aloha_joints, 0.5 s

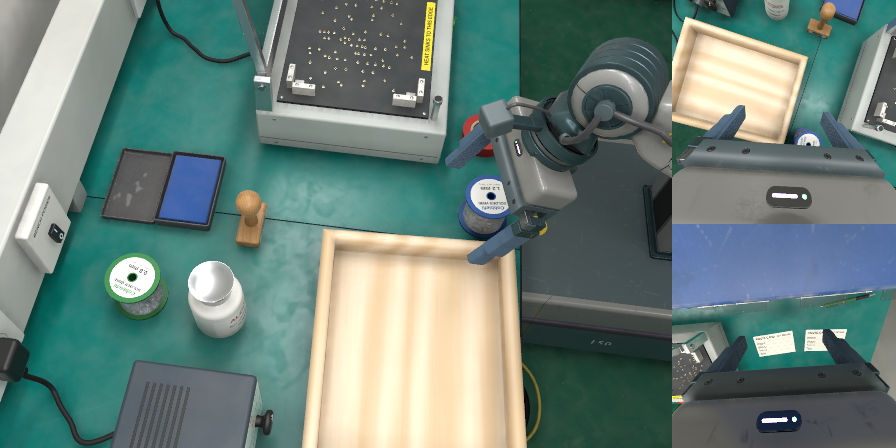R joints 46 0 65 0 -110 0, 724 -239 180, 0 0 -100, 0 -100 0, 110. L joints -16 52 126 33 -77 43, 440 429 155, 44 9 -89, 24 -97 2, 110. Torso joints 818. Camera 550 843 808, 4 -49 -87, -99 -13 3
[-0.274, 0.905, 2.198, 0.569, -1.336, 0.753, 1.00, 0.795, 0.000, 1.128, -0.001, -1.922, 0.000, 1.00, 0.818]

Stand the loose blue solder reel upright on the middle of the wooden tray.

[-0.311, 0.511, 2.190, 0.047, -1.286, 0.812, 1.00, 0.796, -0.001, 1.127, -0.002, -1.922, 0.000, 1.00, 0.818]
